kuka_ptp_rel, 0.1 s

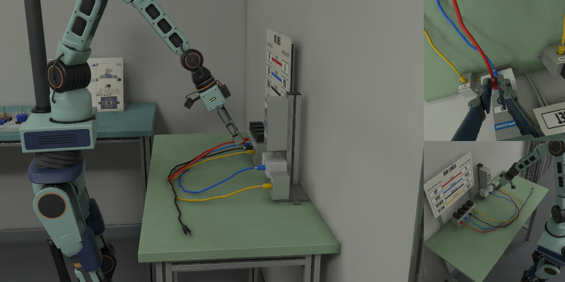R joints 45 26 26 120 -26 9 9, 545 -182 1025, 48 -8 -87, 15 99 -1, 14. Torso joints 439. Base. Camera 225 -1653 1469, 15 94 -29, 99 -16 -1

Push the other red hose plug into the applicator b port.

PTP_REL {A1 -0.08, A2 1.15, A3 0.52, A4 -1.83, A5 0.14, A6 1.18, A7 -0.46}
GRIP(0.0)
